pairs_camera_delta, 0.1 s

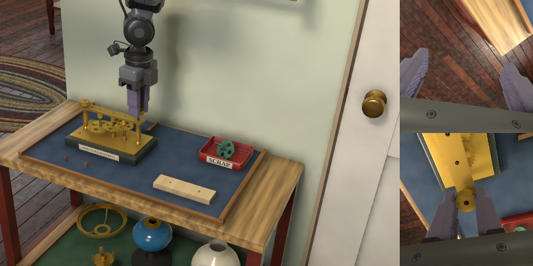R -153 -60 1258, -6 87 49, 49 -40 77, 26. L -547 -222 1338, 8 90 43, 31 39 -87, 94. Base. Camera 723, 6 -87 -50

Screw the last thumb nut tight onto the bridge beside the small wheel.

R: position x=+0 y=+4 z=+2 rotation rx=+0.4 ry=-0.6 rz=+0.1 grip=-26 | L: position x=+0 y=+0 z=+0 | base forward=+0 left=+0 turn_left=+0.0
